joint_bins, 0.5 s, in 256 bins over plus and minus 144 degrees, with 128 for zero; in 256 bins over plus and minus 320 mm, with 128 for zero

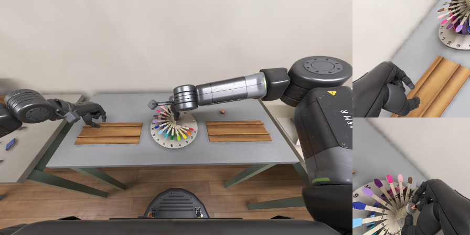R joints 100 21 -105 111 52 -72 90, 462 9 962, 4 1 -100, 98 19 4, 16, tips 17 25 106, 17 68 108, 6 43 67, -10 42 59, -22 40 53. L joints 101 87 -103 124 76 -52 22, 401 336 974, 0 0 -100, -94 34 0, 9, tips 15 -30 124, 15 -64 126, 7 -43 74, -10 -40 66, -21 -39 59. Torso joints 305. Base. Head 0 49. Camera 85 2 1391, 64 0 -77, 0 -100 0

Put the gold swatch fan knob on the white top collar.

129 128 128 127 132 128 126 41 128 128 128 128 128 128 128 128 130 128 128 129 128 128 130 128 128 128 128 128 128 128 24 128 128 128 128 128 128 128 128 128 128 128 128 128 128 128 128 128 128 128 128 128
